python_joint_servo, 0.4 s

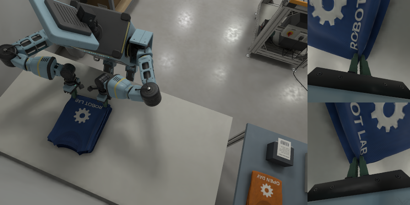R joints 129 33 -106 137 -110 82 18, 385 -116 66, 30 -1 -96, 95 -2 30, 7. L joints 131 31 -107 136 -108 80 17, 385 102 68, 29 -1 -96, -96 1 -29, 8. Torso joints 366. Base. Camera 779 500 1159, -42 -8 -91, -28 96 4
right.servo_j([2.254, 0.583, -1.848, 2.398, -1.911, 1.436, 0.306])
right.gripper.move(0.007)
left.servo_j([2.285, 0.544, -1.867, 2.378, -1.890, 1.391, 0.299])
left.gripper.move(0.008)
torso.move(0.366)
base.move(0.000, 0.000, 0.000)

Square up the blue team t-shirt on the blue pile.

right.servo_j([2.252, 0.579, -1.851, 2.416, -1.928, 1.446, 0.330])
right.gripper.move(0.006)
left.servo_j([2.284, 0.543, -1.868, 2.395, -1.902, 1.396, 0.317])
